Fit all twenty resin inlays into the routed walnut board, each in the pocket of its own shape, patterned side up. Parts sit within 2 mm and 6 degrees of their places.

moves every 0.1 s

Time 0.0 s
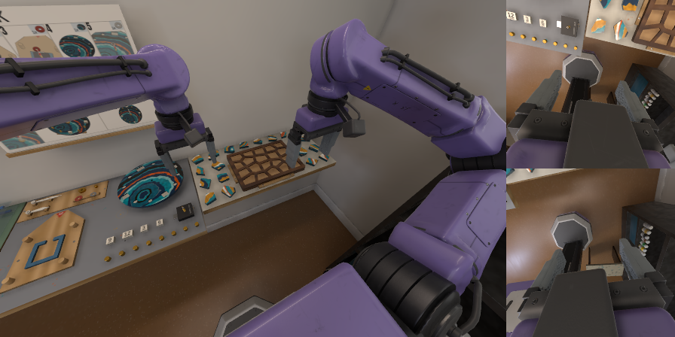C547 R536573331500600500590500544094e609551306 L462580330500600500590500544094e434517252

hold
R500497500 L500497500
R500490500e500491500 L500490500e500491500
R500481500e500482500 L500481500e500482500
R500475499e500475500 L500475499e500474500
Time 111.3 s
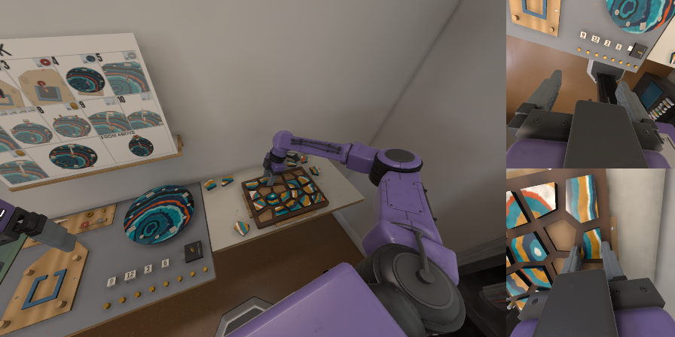C547 R518651376479597492464500593038e591579327 L405582275500600500590500544094e379547197

R501501500500500499504
R500501500
R500501500500500500500
R500498500
R500494500
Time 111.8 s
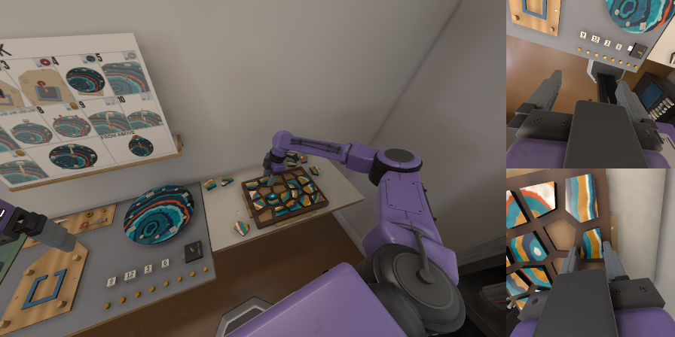C547 R518651376480598492464500593041e591579327 L405582275500600500590500544094e379547197

R500487500
R501481501500501500500
R505481505500506499500
R511486511499514498500
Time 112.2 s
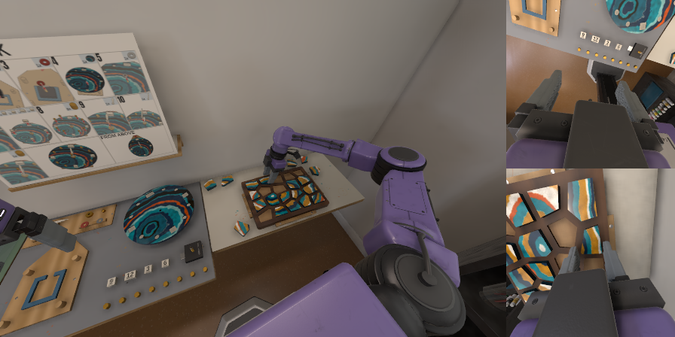C547 R518646376480598493466500594041e592577326 L405582275500600500590500544094e379547197

R520493521498526496518
R530498531498538494500e501497500
R538500539498547494500e500498500
R542500542498551494500e499499501
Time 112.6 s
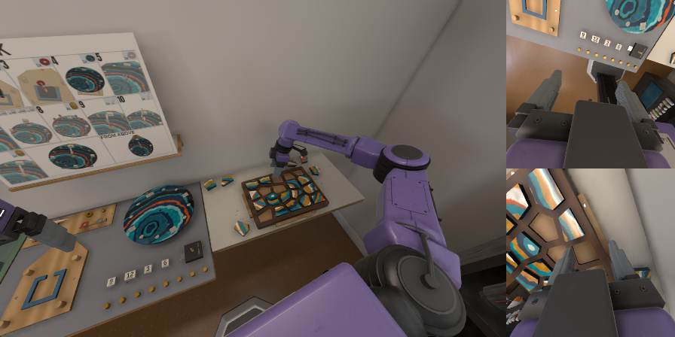C547 R527644386483599498504503600059e592575326 L405582274500600500590500544094e379547197

R543500543499553495500e496498502
R543500544500554495500e494497502
R541500542502552496500e493498504
R537499538502547498500
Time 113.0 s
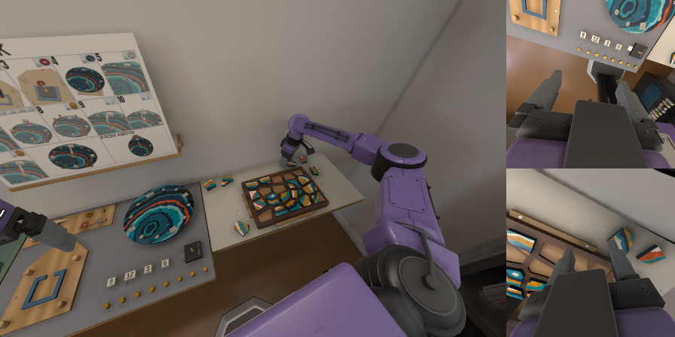C547 R542644401490599505563502577059e590575327 L405582274500600500590500544094e379547197

R530500530502537499500
R520500520502525499500
R510500511502513499500
hold
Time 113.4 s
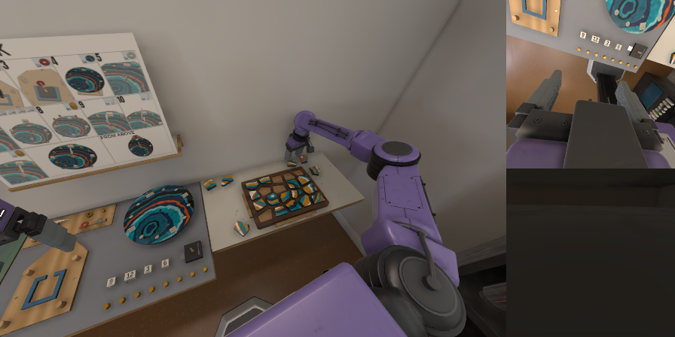C547 R550644409494599510586500550059e588574328 L405582274500600500590500544094e378547197

hold
R500500500500500500500
hold
hold
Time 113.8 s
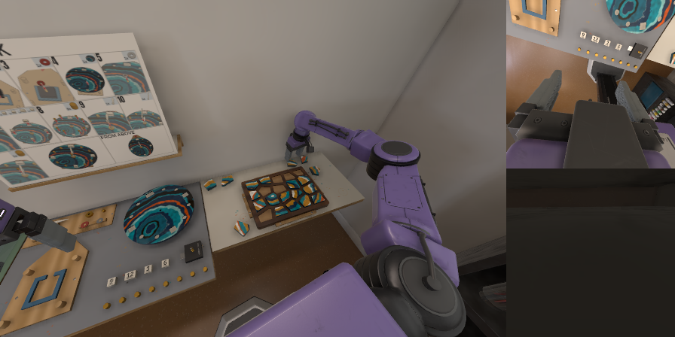C547 R550644409494599511587500549059e588574328 L405582274500600500590500544094e379547197

hold
R500508500
R499517500
R500525499
R500527500500501500500
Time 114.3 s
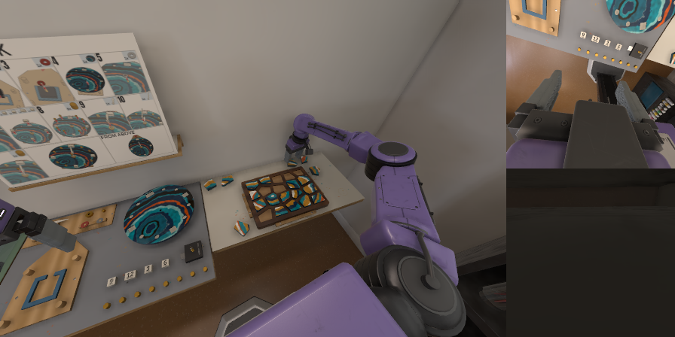C547 R550649409494599511587500550059e587576329 L405582275500600500590500544094e379547197

R500522500
R500516500
R500508500
R500504499
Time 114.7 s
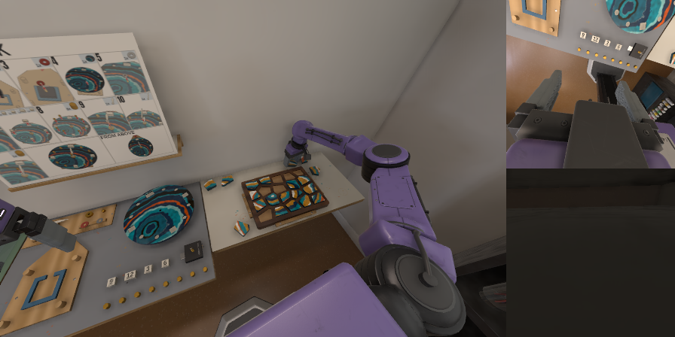C547 R550655409494599511587500549059e586578329 L405582274500600500590500544094e379547197

hold
hold
hold
R500500500500500500480
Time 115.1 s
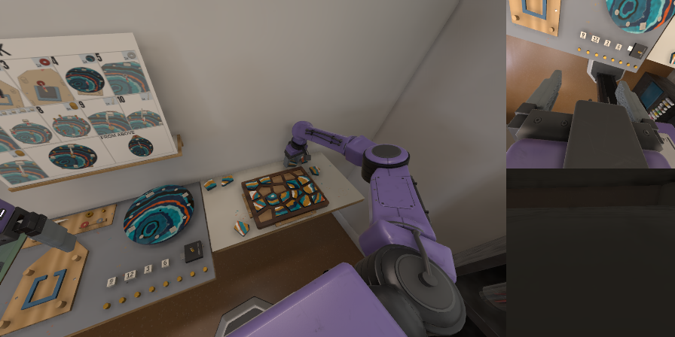C547 R550656409494599511587500549059e586578329 L405582274500600500590500544094e379547197

hold
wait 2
R500499500
R500493500
R500486500
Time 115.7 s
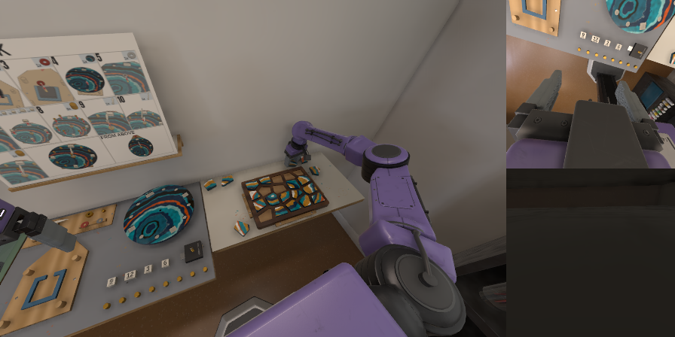C547 R550655409494599511587500549048e586578329 L405582274500600500590500544094e379547197

R500476499
R500470497500499500500e509492496
R497472488500497500500
R494480477500494500500
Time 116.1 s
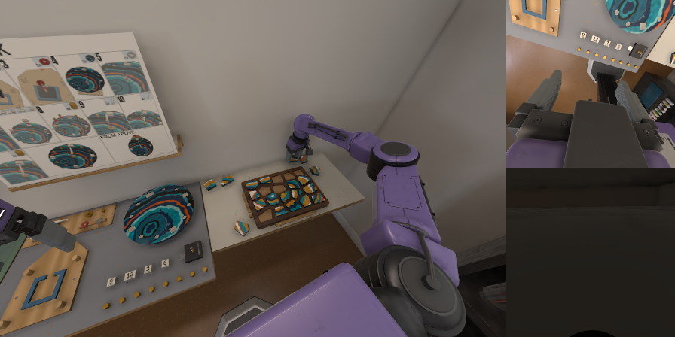C547 R550646408494599511587500550048e589575328 L405582274500600500590500544094e379547197

R489490462500490500500
R486497451499487500500
R485503447499486500500
R486506450499488500500
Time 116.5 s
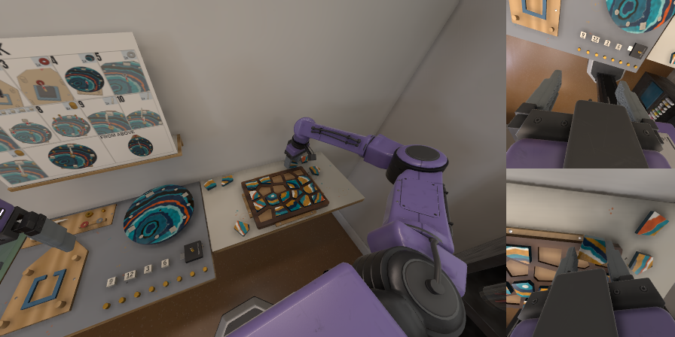C547 R546644393493599510579499561048e599573321 L405582275500600500590500544094e379547197

R490507463499491500500
R494507477499494500500
R497505490
hold
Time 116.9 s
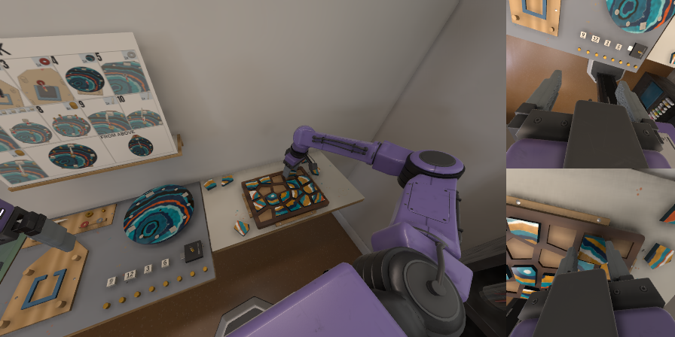C547 R543646384492599509574500567048e603573318 L405582275500600500590500544094e379547197

hold
hold
hold
R500503499
R501507500
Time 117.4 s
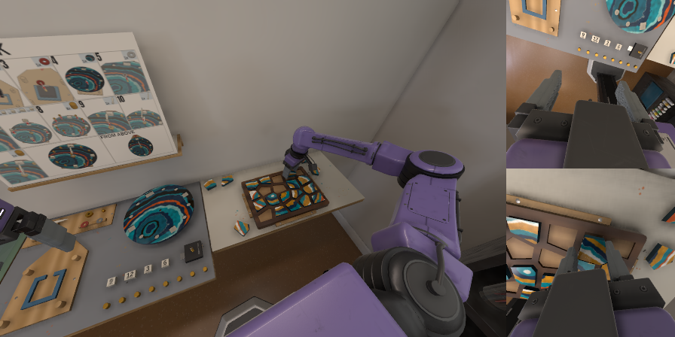C547 R543647383492599509574500567048e603573318 L405582275500600500590500544094e379547197

R501509500
R501509500
R500508500
R500507500
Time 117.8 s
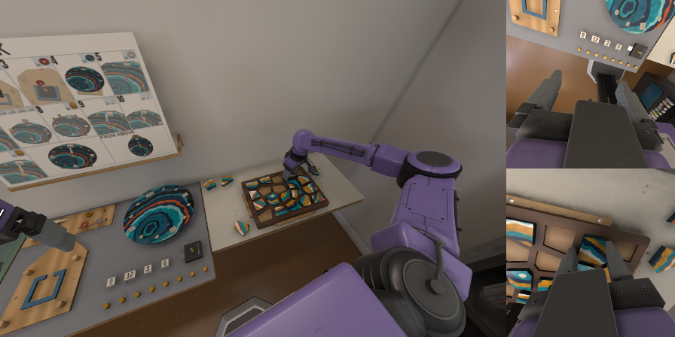C547 R543650383492599509574500567048e603574318 L405582274500600500590500544094e379547197

R499505500
R500505500
hold
hold
hold
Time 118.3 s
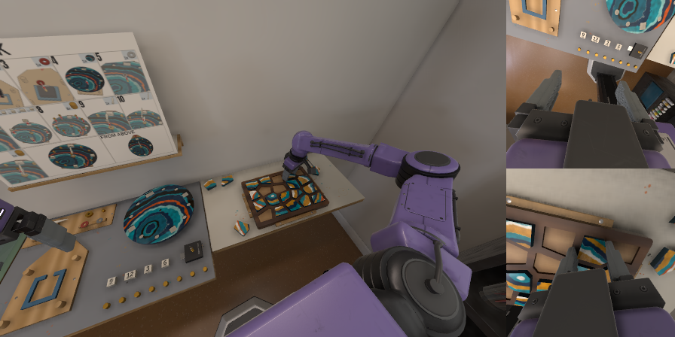C547 R543651383492599509574500567048e602574319 L405582275500600500590500544094e379547197

R500501500500500500510
R500501500500500500504
hold
hold
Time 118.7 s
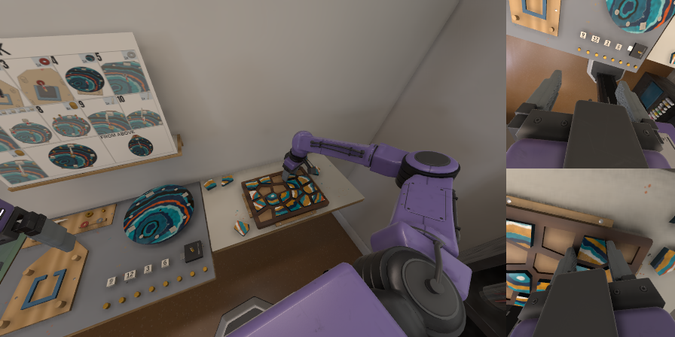C547 R543651383492599509574500567053e602574319 L405582275500600500590500544094e379547197

R500498500
R500493500
R501486500
R501480501500501500500
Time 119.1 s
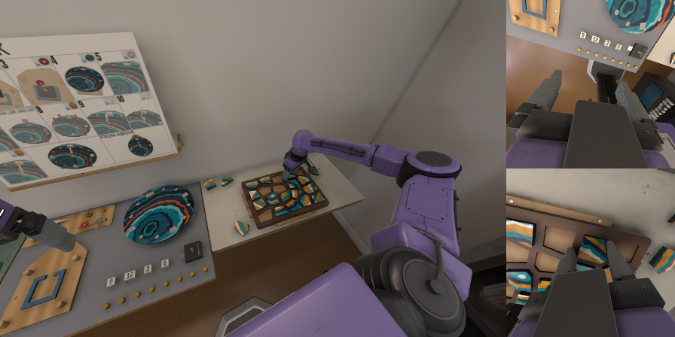C547 R543649383492599509574500567052e603574318 L405582274500600500590500544094e379547197

R505480506500505500500
R512486515501512500500e499500502
R522493529502522500492e496501504
R533498543503532499500e491502508
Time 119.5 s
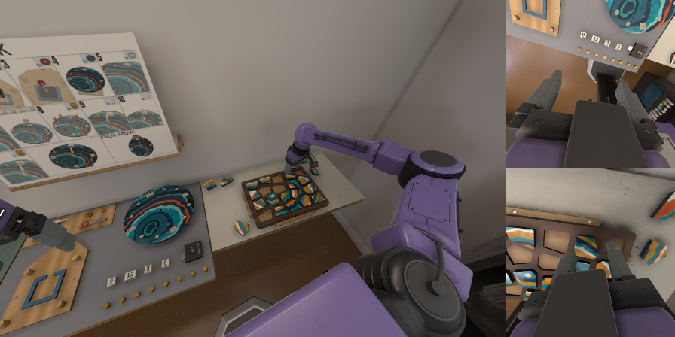C547 R547644388493599511581499558052e603573318 L405582275500600500590500544094e379547197

R541499553504539500500
R545499558505543501500
R544499557506543501500
R541499552506539501500
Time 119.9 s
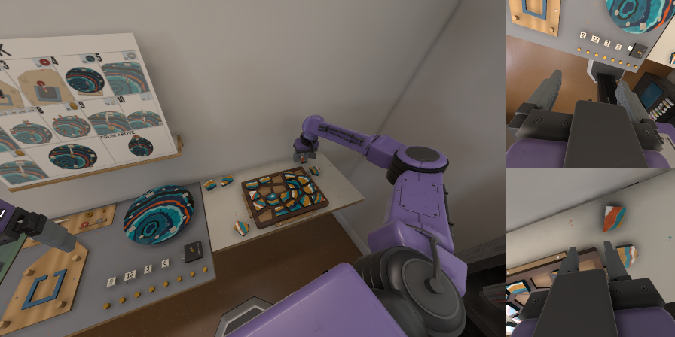C547 R561644406499599517599499514044e597573323 L405582274500600500590500544094e378547197

R532499541506531501500
R522499528505521501500
R511499515
R505500506502505500500
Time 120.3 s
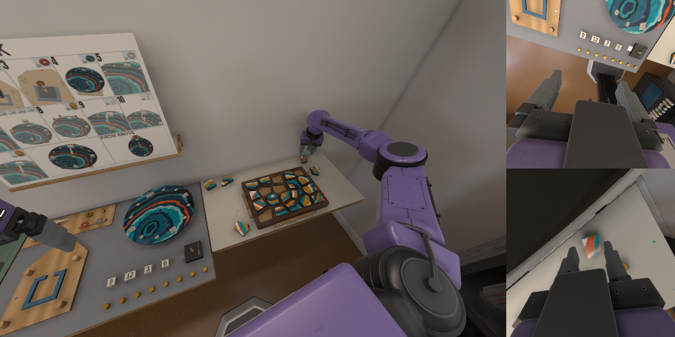C547 R570644418503598521599500484044e590574327 L405582274500600500590500544094e379547197

hold
hold
hold
R499508502
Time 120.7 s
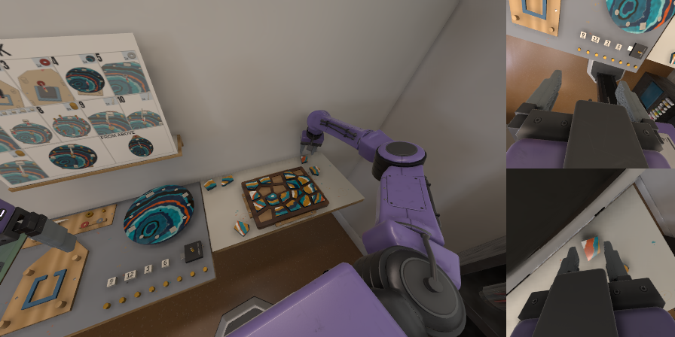C547 R570644418504597522598500482044e590574327 L405582274500600500590500544094e379547197

R499517503
R499525503
R499527502500499500500e493514503
R500522502
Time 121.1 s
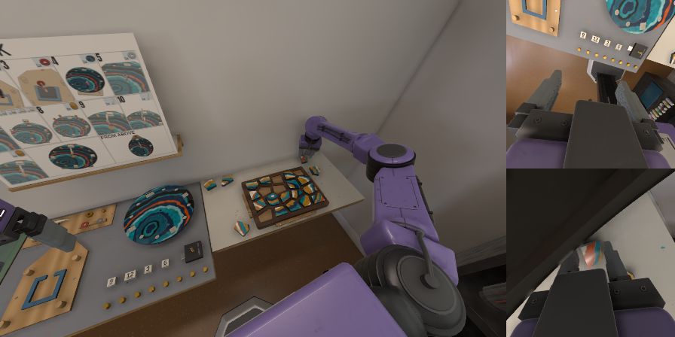C547 R570652419504597522599500483044e588576328 L405582274500600500590500544094e379547197

R500516501
R499508500
R500504499500500500481
R500501500
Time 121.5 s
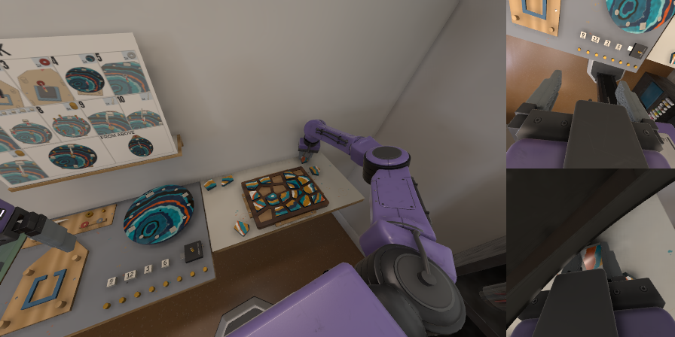C547 R569655419504597522599500483035e587579329 L405582274500600500590500544094e379547197

hold
hold
R500499500
R500494500
R500486499
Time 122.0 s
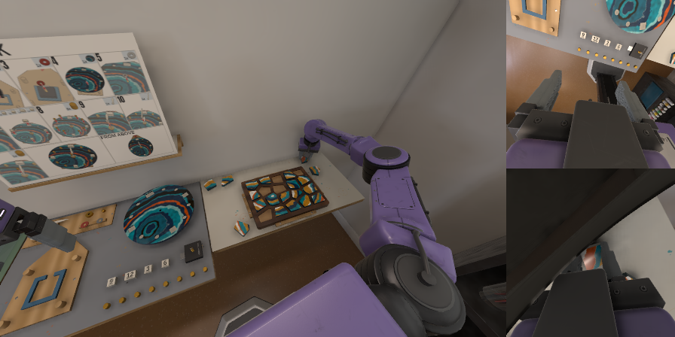C547 R570655419504597522599500483035e587579329 L405582274500600500590500544094e379547197

R500476498500501500500
R500469495500503500500
R497472489499511501500
R494480482498521501500
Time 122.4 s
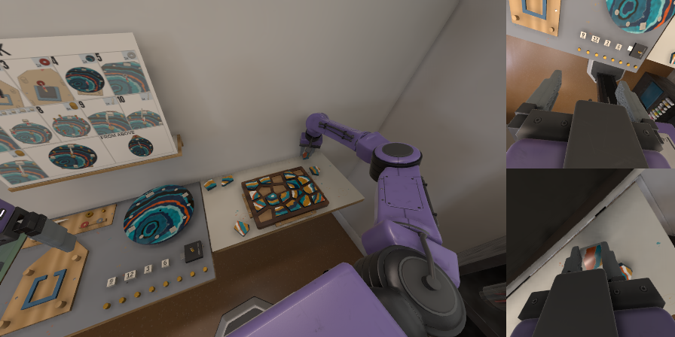C547 R570646418504597522598500479035e590574327 L405582275500600500590500544094e379547197

R489490471497535501500
R485496462497547501500e511493494
R482500455498555501500
R482501453499557500500
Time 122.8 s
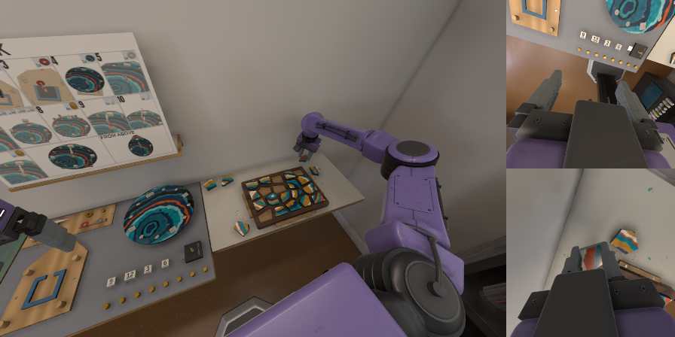C547 R565643407512598516576501435035e594571324 L405582274500600500590500544094e379547197

R484504456500554498500
R486506461500548497500
R489508472500535498500
R493507483500521499500
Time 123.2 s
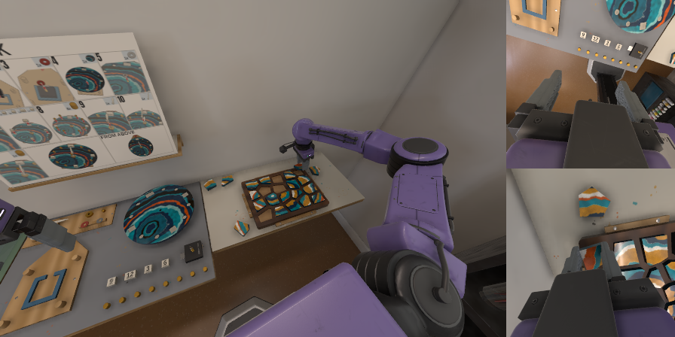C547 R560645393521598507529500404035e595568324 L405582275500600500590500544094e379547197

R497504492500510499500
R499502497
R499500499500501500500
hold
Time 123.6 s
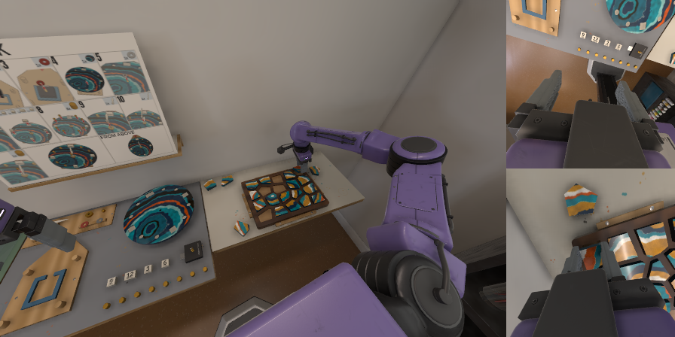C547 R559646391522597505520500402035e595568324 L405582274500600500590500544094e379547197

hold
R500504500500499500500
R501507500
R501510500500499500500e500507501
R500509500
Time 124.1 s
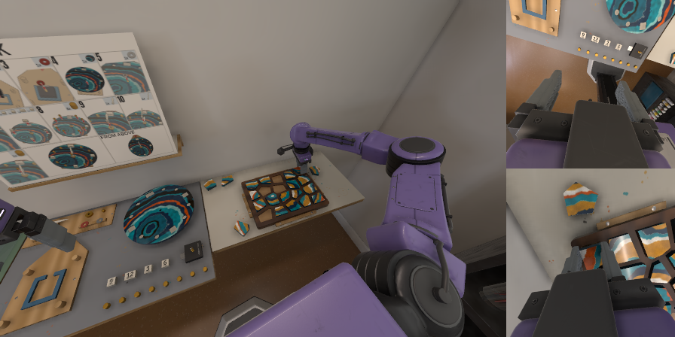C547 R559648391522597505521500402035e595569324 L405582274500600500590500544094e379547197

R500508500
R500506500
R500506500
R500505500
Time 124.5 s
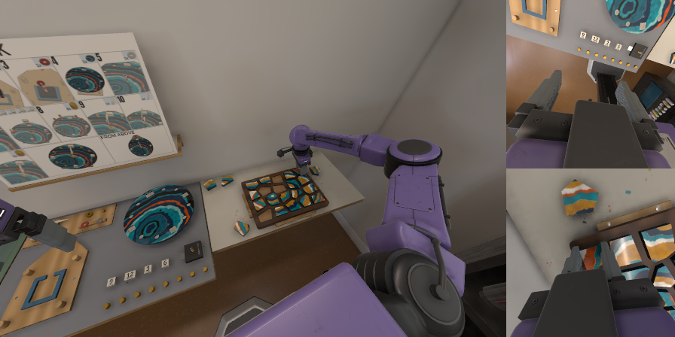C547 R559651391522597505521500402035e594570324 L405582275500600500590500544094e379547197

hold
hold
R500501500
R500500500500500500510
R500500500500500500504
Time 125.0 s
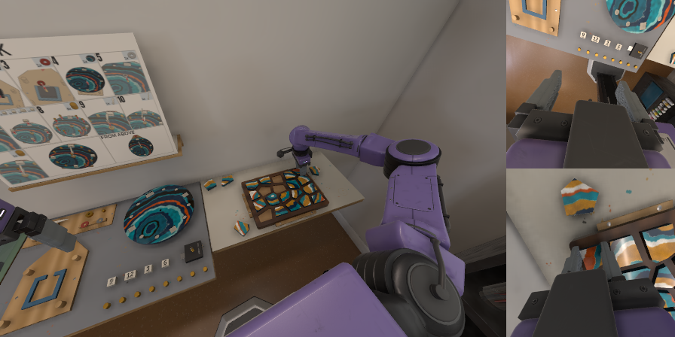C547 R559651391522597505521500402039e594570325 L405582275500600500590500544094e379547197

hold
hold
hold
R500495500
R500490500
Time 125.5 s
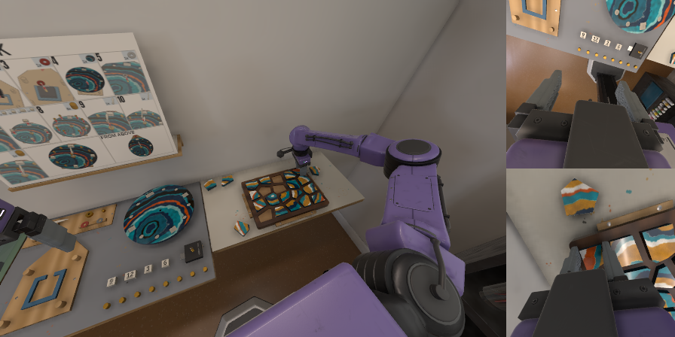C547 R559651391522597505521500402039e594570324 L405582275500600500590500544094e379547197

R501484500500500501500
R504482500499500502500
R516485503499501505500
R529491507498501509525
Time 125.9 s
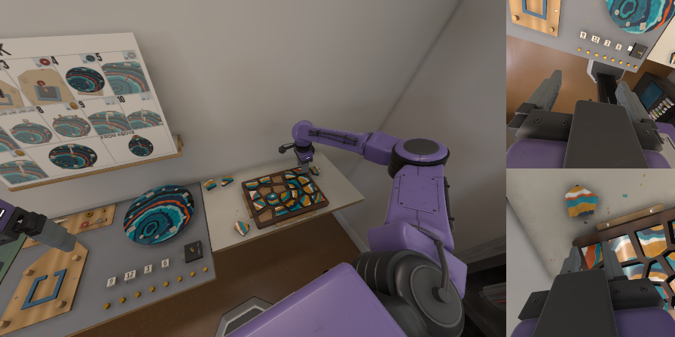C547 R560646391521598505521500402039e597569323 L405582275500600500590500544094e379547197

R543497510497502513500
R549500512497503516500
R541501509498503513500
R527501506499502509500
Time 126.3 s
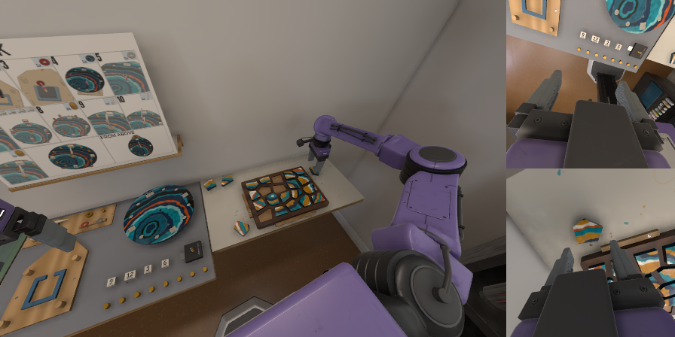C547 R576645395503600501518500402064e603571318 L405582274500600500590500544094e378547197

R512500503
hold
R501500500
hold
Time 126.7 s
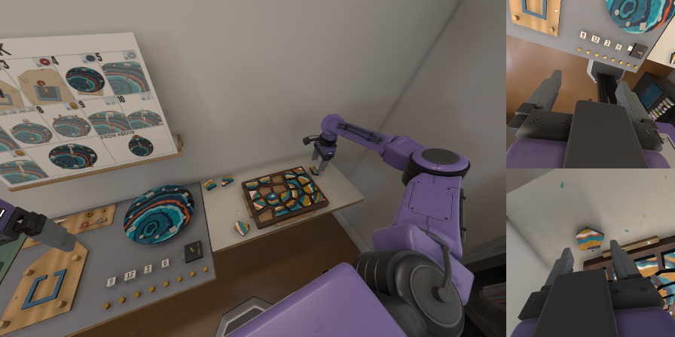C547 R579645396500600500518500402064e604571317 L405582275500600500590500544094e379547197

hold
hold
hold
R499508500
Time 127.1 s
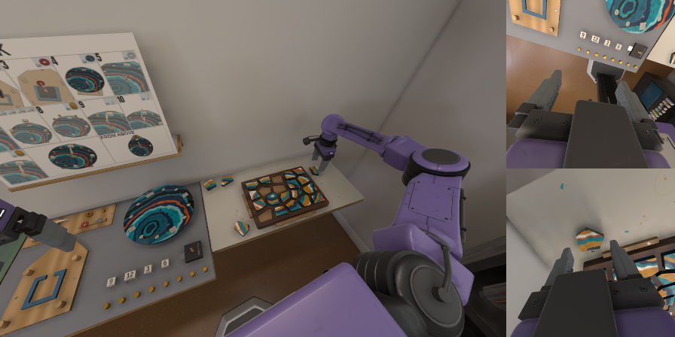C547 R579645396500600500518500402064e604571317 L405582274500600500590500544094e378547197

R500517500
R500525500
R501526500e497509504
R500522500
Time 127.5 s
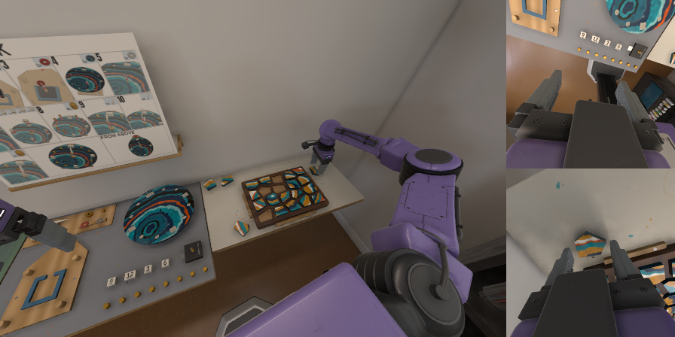C547 R579652396500600500518500402064e602573319 L405582274500600500590500544094e379547197

R500516499
R500509500
R500504500500500500481
hold
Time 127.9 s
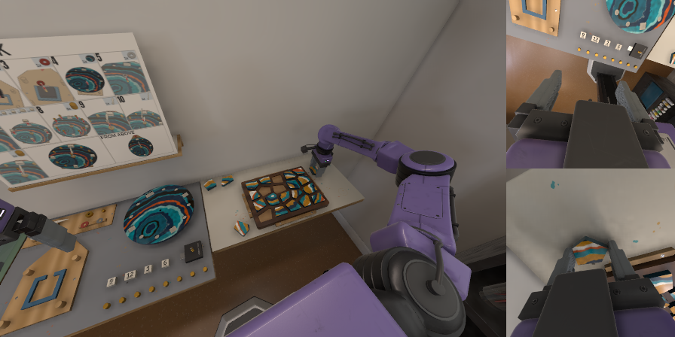C547 R579656396500600500518500402054e602574319 L405582275500600500590500544094e379547197

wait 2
R500499500
R500494500
R500486500
R499476499
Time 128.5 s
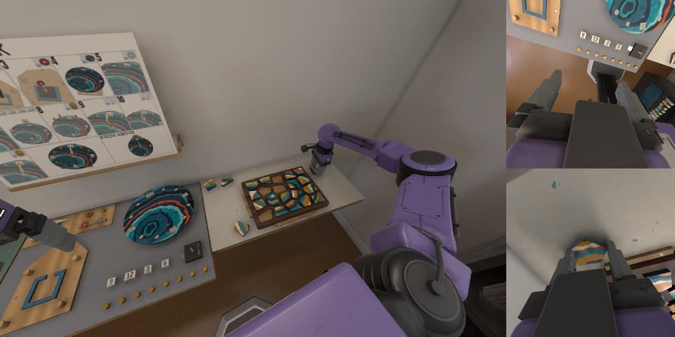C547 R579654396500600500518500402054e602574319 L405582274500600500590500544094e379547197

R497470498500497500500
R488473493500489500500
R475480487500478500500
R458489479499463500500
